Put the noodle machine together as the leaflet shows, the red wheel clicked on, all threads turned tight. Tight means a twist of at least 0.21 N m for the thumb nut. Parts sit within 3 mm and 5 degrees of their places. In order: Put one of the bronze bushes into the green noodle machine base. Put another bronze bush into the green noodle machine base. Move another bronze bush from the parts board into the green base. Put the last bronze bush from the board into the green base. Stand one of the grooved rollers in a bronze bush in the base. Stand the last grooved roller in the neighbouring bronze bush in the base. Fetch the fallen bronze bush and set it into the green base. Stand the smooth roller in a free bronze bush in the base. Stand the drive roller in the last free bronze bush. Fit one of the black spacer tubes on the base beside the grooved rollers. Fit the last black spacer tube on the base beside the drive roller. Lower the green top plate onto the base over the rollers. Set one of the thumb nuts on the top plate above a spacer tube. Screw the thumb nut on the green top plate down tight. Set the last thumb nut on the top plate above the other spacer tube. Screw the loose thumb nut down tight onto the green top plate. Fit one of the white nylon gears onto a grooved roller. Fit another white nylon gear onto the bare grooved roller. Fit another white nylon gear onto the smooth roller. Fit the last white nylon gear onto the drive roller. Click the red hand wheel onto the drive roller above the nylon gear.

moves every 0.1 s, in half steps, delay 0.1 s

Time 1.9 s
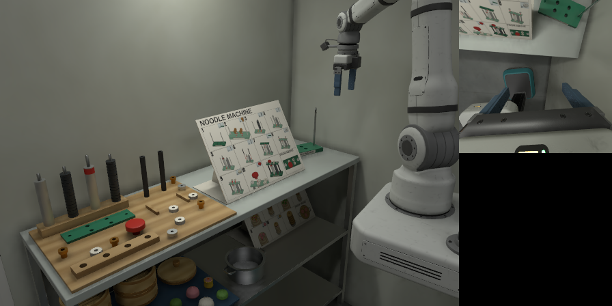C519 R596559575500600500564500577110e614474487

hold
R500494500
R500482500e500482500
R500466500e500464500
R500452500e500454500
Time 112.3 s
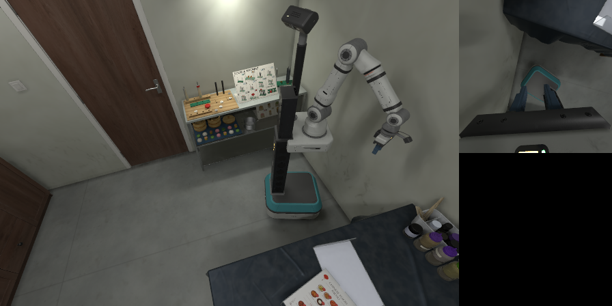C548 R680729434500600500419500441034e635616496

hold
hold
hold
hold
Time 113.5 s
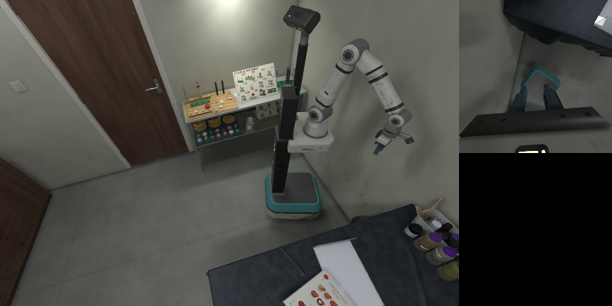C548 R679729435500600500419500441034e634616496

E564503
E591505
E616506
E638507
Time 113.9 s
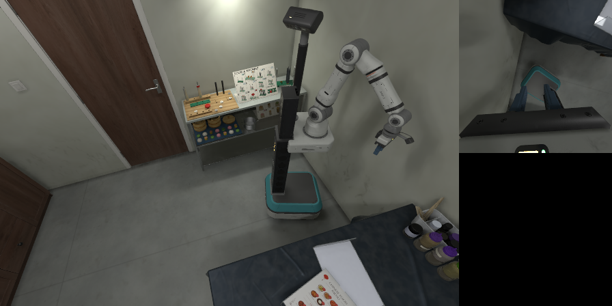C548 R680729435500600500419500441034e635616496

E656508
E670509
E678510
E681510
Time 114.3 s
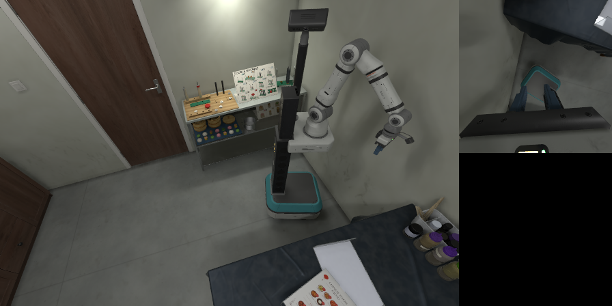C548 R680729435500600500419500441034e635616496

E678510
E670509
E657508
E639507
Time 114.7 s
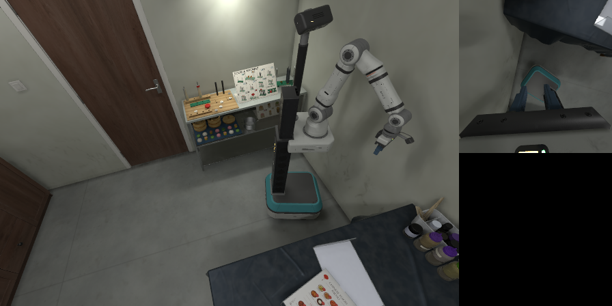C548 R680729435500600500419500441034e635616496

E617506
E592505
E564504
hold
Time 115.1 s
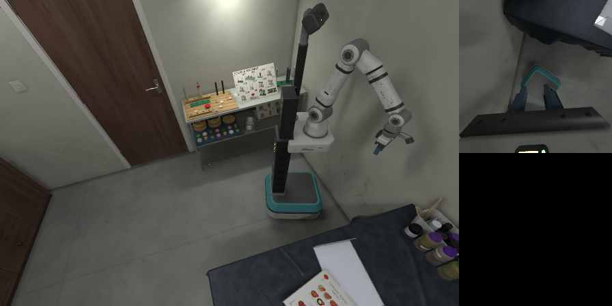C548 R680729435500600500419500441034e635616496

hold
hold
hold
hold
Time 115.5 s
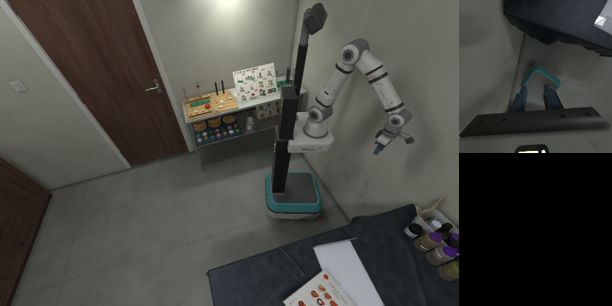C548 R680729435500600500419500441034e635616496

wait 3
R500504500
R500510500e500510500
R500518500e498520501
R500524500e499528503
R500528500e498532501
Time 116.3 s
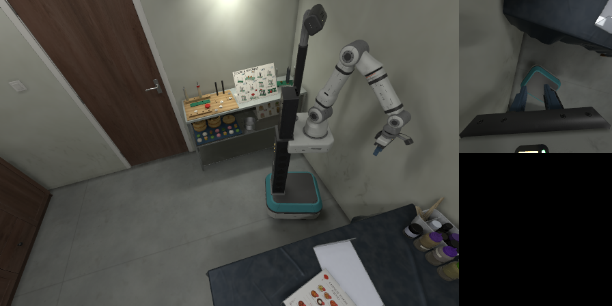C548 R680733435500600500419500441034e635620496

R500536500e500538500
R500542500e500542500
R500548500e501544497
R500554500e504544494
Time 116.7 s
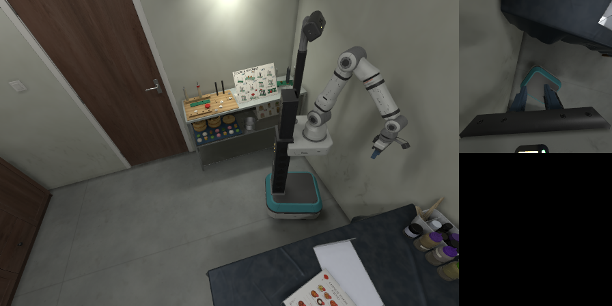C548 R680741435500600500419500441034e635628496

R500550500e503544497
R500546500e500544500
R500542500e498544501
R500544500e500544500
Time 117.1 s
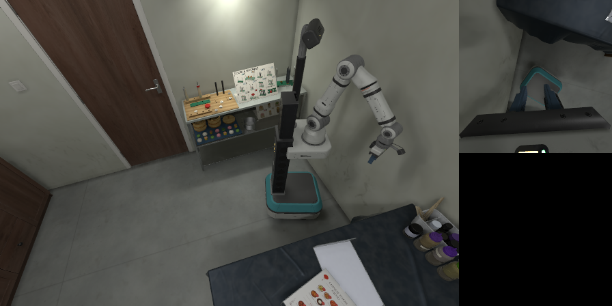C548 R680752435500600500419500441034e636638495

R499544498e500544500
R500544500e500544500
R500540500e498542501
R500542500e500542500
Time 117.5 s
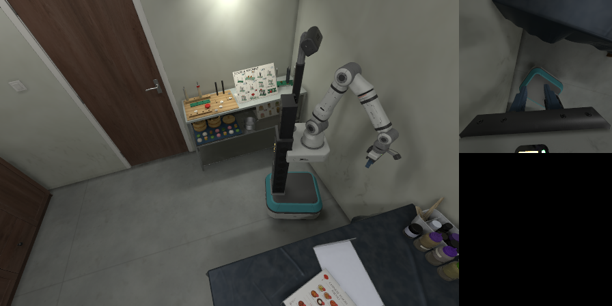C548 R680762435500600500419500441034e636647495

R500540500e500542500
R500540500e498542501
R500542500e500542500
R500544500e500542500
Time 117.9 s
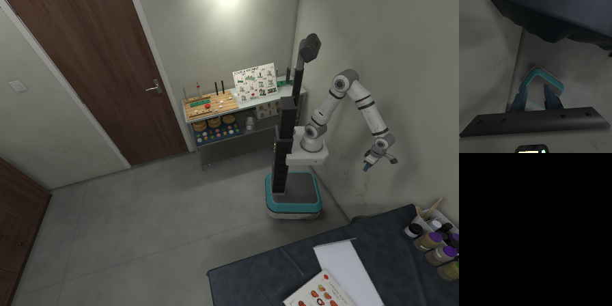C548 R680769435500600500419500441034e636656495

R500542500e500542500
R500540500e498542501
R500540500e499542503
R500544500e500544500
